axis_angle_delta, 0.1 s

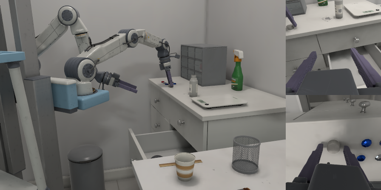R 903 -310 364, 13 -18 -98, 81 59 0, 48. L 595 -249 388, 54 -74 -41, -81 -59 0, 80. Camera -513 -1001 692, 82 52 -24, 53 -85 -3

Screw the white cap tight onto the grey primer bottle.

right position: 0.1 -0.1 -0.4; rotation: -0.49 -0.83 -0.27 0.1
left position: 0.0 0.0 0.0
